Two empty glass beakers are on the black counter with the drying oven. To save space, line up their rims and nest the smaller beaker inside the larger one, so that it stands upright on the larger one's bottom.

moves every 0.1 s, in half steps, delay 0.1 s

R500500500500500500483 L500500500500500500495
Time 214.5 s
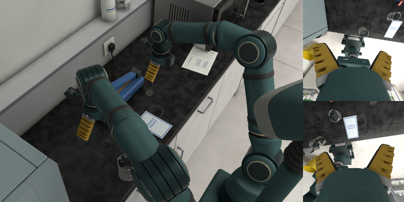C549 R522722479500600500555500583087e587648431 L474702398500600500555500584087e517643326

R494506499 L510510499505502499500
R486512496 L526528499514504497500
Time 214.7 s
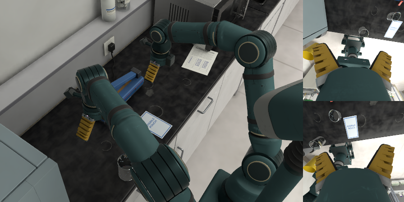C549 R522722479500600500555500583087e587648431 L474702398500600501555500583087e517644326

R475520492 L543548498523504493500
R468528490 L555562498531504491500
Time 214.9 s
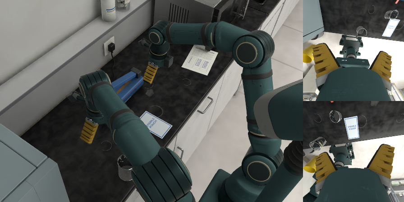C549 R520724479500600500555500584085e586649431 L478706398502600507557493582084e518643323

R466534491 L558570498536500491500
R464534490 L559574499537496492500
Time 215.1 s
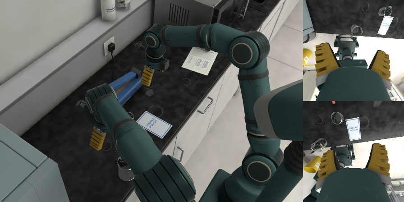C549 R516727478500600500555500583071e583650432 L484714398505598519557481580082e519641318

R467534489 L559574499535492496500
R468534490 L558572500534488497500
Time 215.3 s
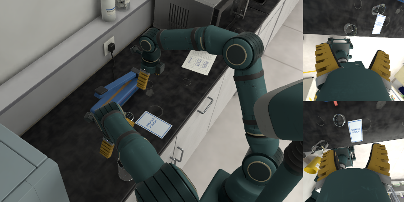C549 R513731476500600500555500583071e579652433 L491722398507594533555469578082e520641314

R470538491 L556576501534484502500
R468540490 L553582502531480507500
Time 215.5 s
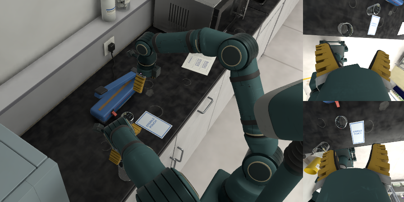C549 R509735475500600500555500584071e576654433 L497730398505589544551460576082e520640311

R472536492 L546576502525480513500
R475534494 L539568505517482518500
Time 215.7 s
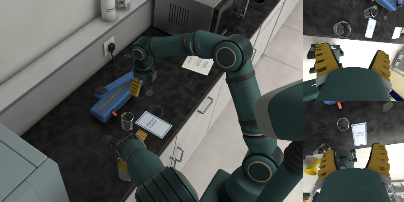C549 R506739474500600500555500583071e573656434 L502739398498584554547453575082e520640312

R478534494 L534558506514484520500
R478538494 L527556505509486527500
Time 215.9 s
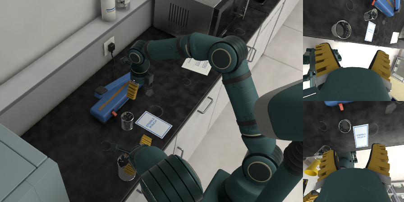C549 R503743474500600500555500583071e570657435 L506746399488580558545452575082e522640318

R478540494 L519554504506488532500
R478544494 L515550507503488537500
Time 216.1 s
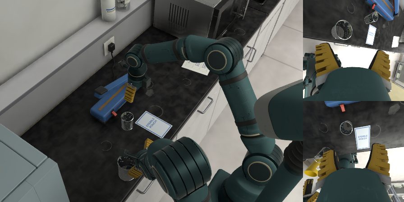C549 R501747473500600500555500583071e567660435 L509752399477577560546454576082e527640328

R480544495 L509542508500490538500
R480544495 L505536508498492538500
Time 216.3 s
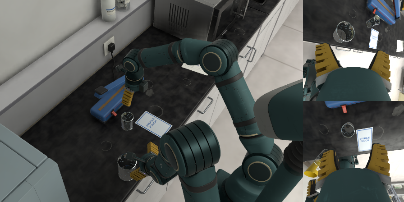C549 R498752472500600500555500584071e564662436 L510757400465572559549460578082e533642341

R483546494 L501532505496494537500e565540593
R486546496 L500528504496496537500
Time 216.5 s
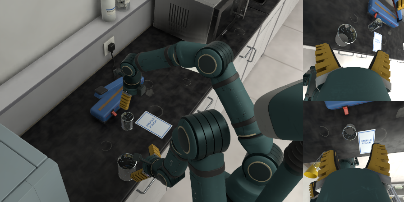C549 R496757472500600500555500583071e561665437 L511761401453567557552469579082e541645352

R489546495 L499526506496496537500
R490548497 L499524506497496536500
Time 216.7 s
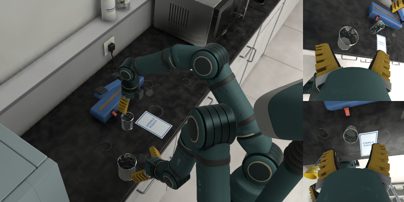C549 R495762471500600500555500583071e558667437 L510764401443561556555478580082e548650361

R492548498 L497522505497496536500
R496544500 L494518506498496534500
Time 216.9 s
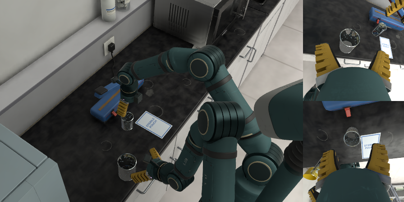C549 R494767471500600500555500584071e556670438 L510766402435553554556486581082e555656369

R498538499 L494516506498496529500
R498530499 L495512504500496523500
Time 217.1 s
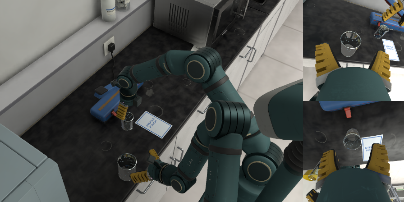C549 R493772471500600500555500583071e554673439 L509768403428545553556494582082e562662376

R498522499 L496508502501496517500
L499504502499498509500
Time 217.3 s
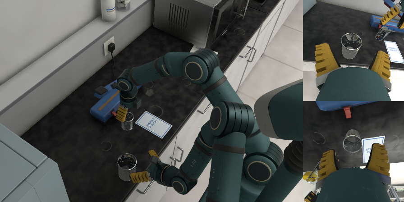C549 R493775471500600500555500583071e553675439 L509769403424539552556498583082e566667380

hold
R500500500
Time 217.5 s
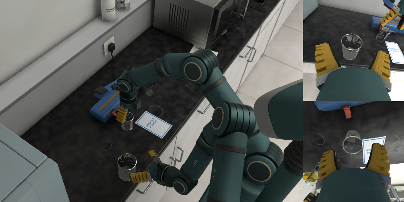C549 R493776471500600500555500583071e552676440 L509770403423537551555500583082e568670381

hold
hold
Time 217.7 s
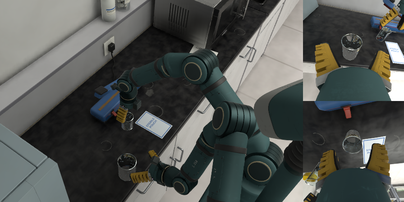C549 R493776470500600500555500583071e552675440 L509770403423538551555500583082e569670381

L497504501
R497508501 L493522503
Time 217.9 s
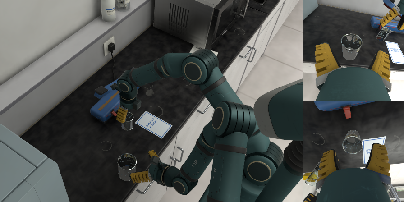C549 R493776471500600500555500583071e552676440 L509770403423538551555500583082e569670381

R497516501 L486542508
R497524501 L475552515
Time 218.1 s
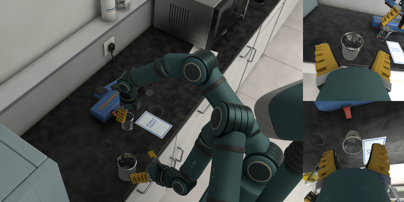C549 R493777470500600500555500584071e552676440 L508773404423538551555500583082e568672383

R497526501 L468552522
R498524499 L465544523
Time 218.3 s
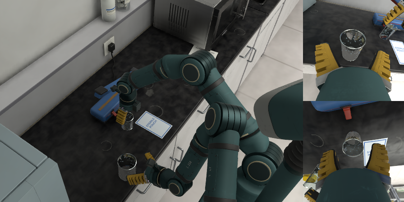C549 R493780471500600500555500584071e551677440 L505779406423538551555500584082e565677387

R500518500 L467528520
R502512501 L476514516500500500500
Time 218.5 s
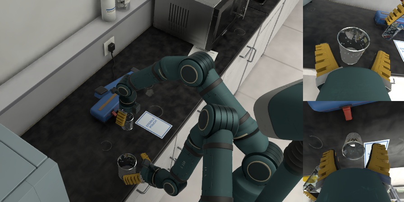C549 R492783471500600500555500584071e550679440 L501783408423538551555500584082e562683390

R500508500 L484506511
hold
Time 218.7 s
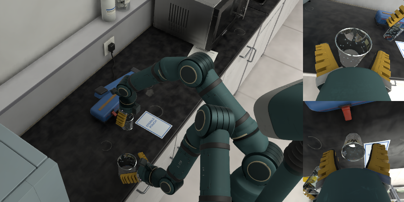C549 R493784471500600500555500583071e550680441 L498784410422537551555500584082e560685391

R500502500 L497500501
R500500500500500500464 L500500500500500500468
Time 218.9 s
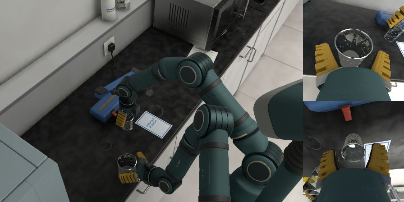C549 R492784471500600500555500583071e549680441 L498784410423538551555500584082e559685391

hold
hold
hold
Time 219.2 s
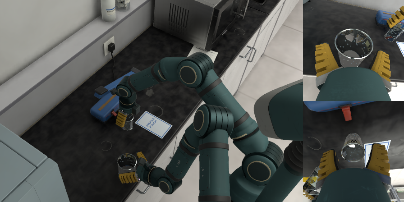C549 R492784471500600500555500583069e549680441 L497784410422537551555500584082e559685391

hold
hold
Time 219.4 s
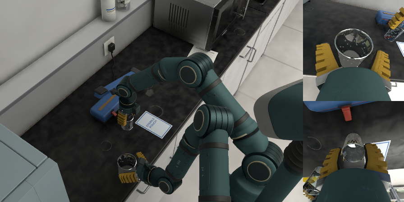C549 R492784471500600500555500583049e549680441 L498784410422538551555500584074e559685391

hold
hold
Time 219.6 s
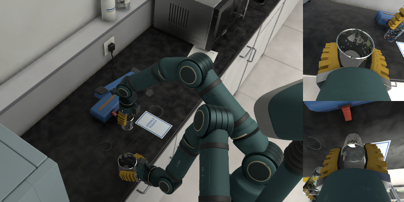C549 R492784471500600500555500583049e549680441 L498784410422537551555500584062e559685391

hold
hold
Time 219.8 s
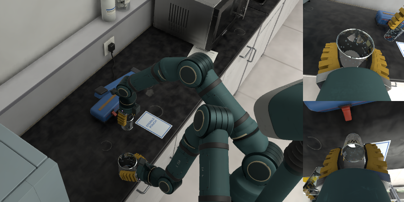C549 R492784471500600500555500584048e549680441 L498784410422537551555500584062e559685391

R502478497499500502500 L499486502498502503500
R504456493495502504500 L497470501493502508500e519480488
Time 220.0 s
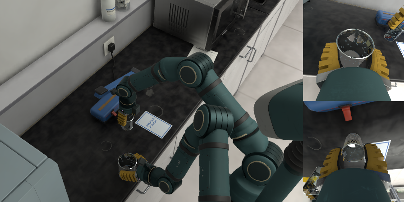C549 R492784471500600500555500583048e549680441 L498784410422537551555500583062e559685391

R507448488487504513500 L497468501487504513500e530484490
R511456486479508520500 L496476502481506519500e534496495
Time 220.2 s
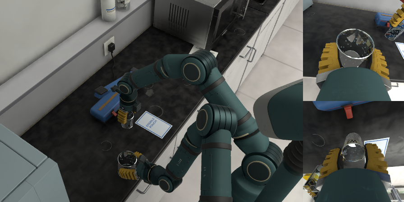C549 R493778469497600497556504583052e552677440 L497780410422536551556505583064e561683390

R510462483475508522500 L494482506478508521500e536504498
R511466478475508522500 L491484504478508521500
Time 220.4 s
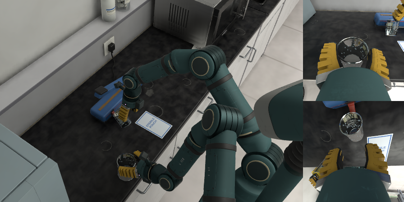C549 R494773468489599489558516580050e558674443 L497778411421534550558516580066e564682390

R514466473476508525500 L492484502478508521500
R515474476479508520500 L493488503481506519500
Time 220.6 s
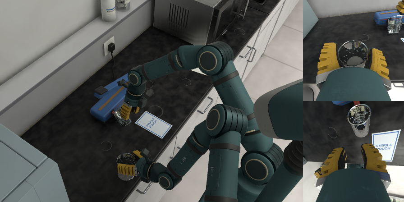C549 R495769465480596480558528576037e564672446 L495776411419532550558528576066e568683390

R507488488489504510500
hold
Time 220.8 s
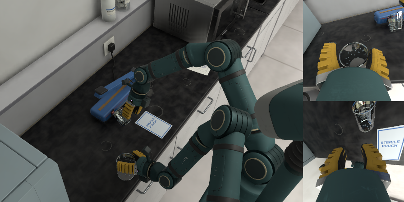C549 R497767463473593475558536573037e570670448 L495775412419530550558536573066e571684390

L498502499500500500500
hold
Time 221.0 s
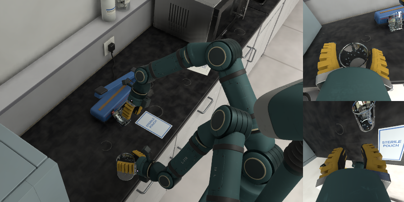C549 R497767463473593475558537573037e571670448 L495775411418530550558536573066e571684390

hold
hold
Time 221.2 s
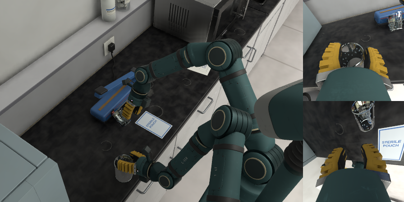C549 R497767463473593475558537573037e571670448 L495775412418530550558536573052e571685390

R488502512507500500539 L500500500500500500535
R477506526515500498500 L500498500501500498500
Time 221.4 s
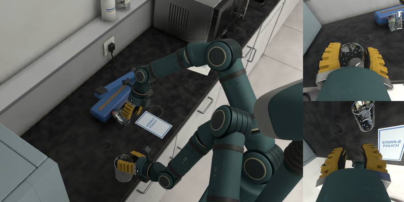C549 R497767463473593475558536573037e571670448 L495775411418530550558536573052e571685390

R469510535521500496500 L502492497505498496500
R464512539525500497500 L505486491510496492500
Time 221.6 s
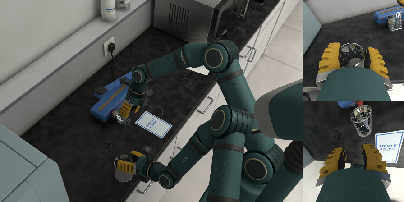C549 R494768467474595482558531575046e568670448 L495775411419530550558535574062e571684390

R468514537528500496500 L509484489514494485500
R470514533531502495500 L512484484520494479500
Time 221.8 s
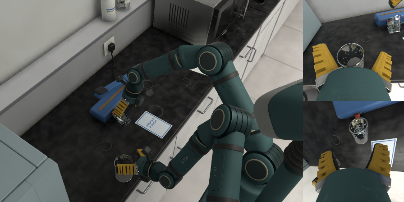C549 R490769471475596491559522578077e564672446 L496773410419531549558529576087e571682389

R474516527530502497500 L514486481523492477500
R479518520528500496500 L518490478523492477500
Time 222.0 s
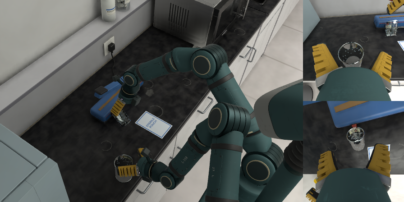C549 R487771474477597502559513580077e559673443 L497771408420534550558518580087e568677386

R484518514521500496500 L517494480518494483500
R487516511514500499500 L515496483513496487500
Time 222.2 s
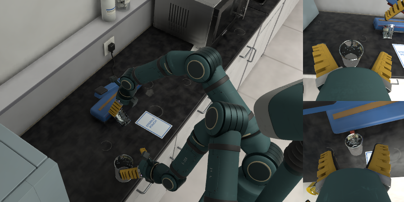C549 R485773476478597511559504580077e554673440 L499770406422536551556506582087e565673384

R493508508507500500500 L510498492507498492500
R499502502503500499500
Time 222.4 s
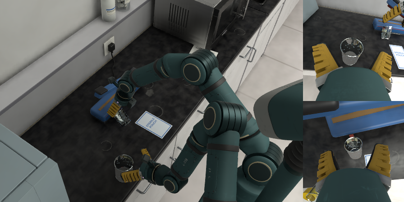C549 R483775477478596515559501581077e551674438 L501770404423538551555501583087e563671383

hold
hold
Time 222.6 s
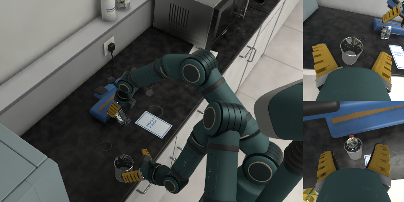C549 R483775477478596516559500581077e551675437 L501770404423538551555500583087e563671383

R497514501 L495518501
R496526502 L491536504
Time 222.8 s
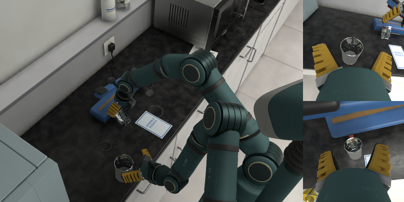C549 R483775477478596516559500581077e551674437 L501770404423538551555500583087e563671383

R495536504 L484550507500498500500
R492536505 L482548510
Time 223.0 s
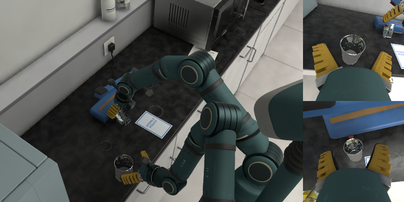C549 R483778478478596516559500580077e550676438 L500775405423538551555500583087e562675386

R493532503 L479540511
R493526503 L480532514
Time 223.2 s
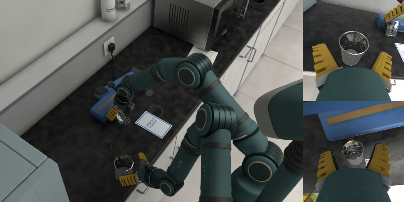C549 R482782478478596516559500581077e548679438 L498781406422537550555500584087e560680389

R496518502 L484520511
R499512502 L489510507
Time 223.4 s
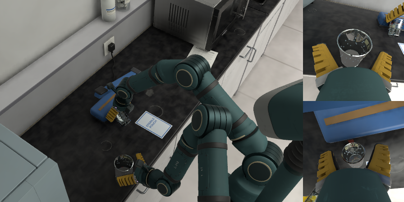C549 R481785479479596516559500581077e547682439 L495784408422537550554500584087e558684391

R499504502
hold
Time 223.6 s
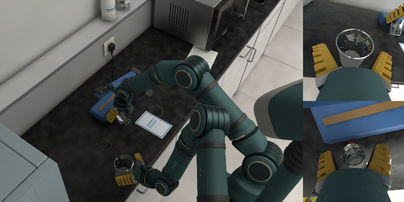C549 R481786479478596516559500581077e546683439 L494784408422537550554500584087e556685392

L500500500
R500500500500500500460 L500500500500500500463
R500500500500500500460
R500500500500500500460
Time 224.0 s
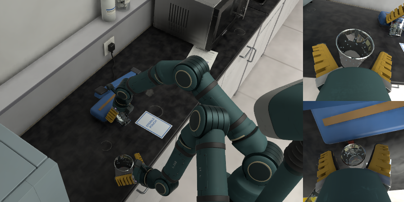C549 R481786479478596516559500581077e546683439 L494784408422538550555500584087e556685392

hold
R500500500500500500467
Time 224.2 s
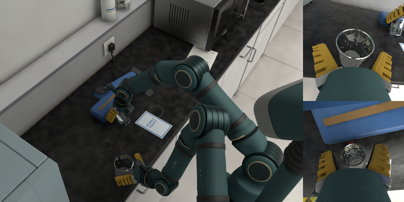C549 R481786479478596516559500581069e546683439 L494784408422538550555500584086e556685392

hold
hold
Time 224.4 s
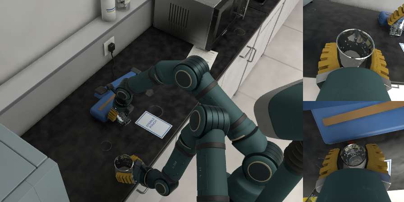C549 R481786479478596516559500581050e546683439 L494784408422537550555500584062e556685392

hold
hold
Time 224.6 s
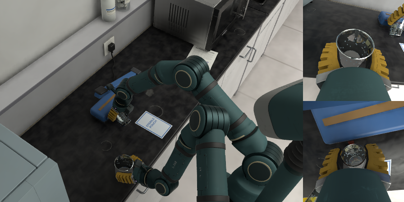C549 R481786479478596516559500581050e546683439 L494784408422537550555500584062e556685392

hold
R508482495 L500488500
R513462489 L499476502499502502500
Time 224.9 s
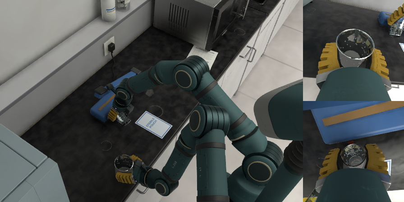C549 R481786479478596516559500581050e546683439 L494784408422537550555500584062e556685392

R519450481499506497500 L499474502494502506500
R522450476498514492500 L497482501489504510500e509490494
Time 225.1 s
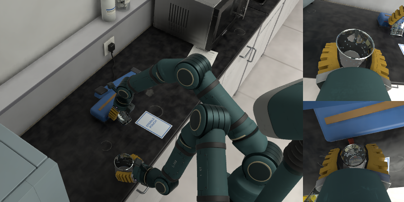C549 R482782478478596516559500580050e548679438 L494782408422537551555501583062e556683390

R518462478496524488500 L497488501487504513500e493492496
R515474483493530484500 L497488501486504515500e483490494
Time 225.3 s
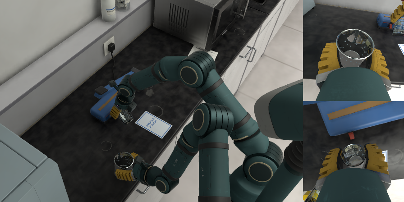C549 R485777475481597516563499578050e549674435 L494780408422537550556506583062e558682390

R511482486494530482500 L498490503487506513500e478490494
R511484486494532482500 L495490504487506513500e475490494
